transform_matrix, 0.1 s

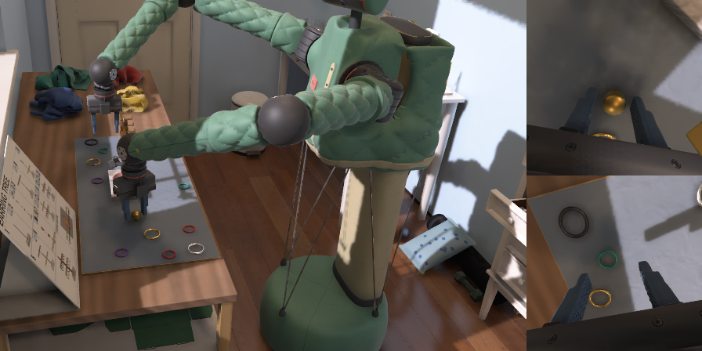R 841 -219 90, 1 0 -100, -100 0 -1, 62. L 794 237 33, 0 0 -100, -93 -38 0, 44. Base. Camera 933 1677 973, -30 -82 -49, -95 30 8
right matrix: -0.003 -1.000 0.006 0.841 -1.000 0.003 0.003 -0.219 -0.003 -0.006 -1.000 0.090; gripper: 0.062
left matrix: 0.379 -0.925 -0.001 0.794 -0.925 -0.379 0.002 0.237 -0.002 0.000 -1.000 0.033; gripper: 0.044
base: 0.000 0.000 0.000

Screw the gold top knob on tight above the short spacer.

right matrix: -0.003 -1.000 0.005 0.841 -1.000 0.003 0.003 -0.219 -0.003 -0.005 -1.000 0.090
left matrix: 0.379 -0.925 -0.001 0.794 -0.925 -0.379 0.001 0.237 -0.001 0.000 -1.000 0.033; gripper: 0.004
